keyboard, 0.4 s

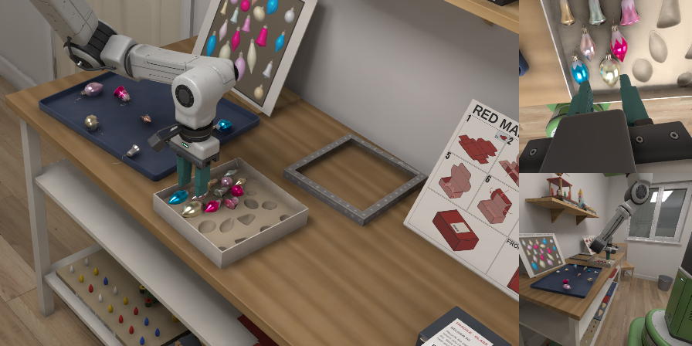R -51 1003 1332, 0 100 0, 73 0 -68, 38. Base. Camera 1087, 5 59 81, 100 -9 0

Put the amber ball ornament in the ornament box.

> d3 r10 w94 e21 x3
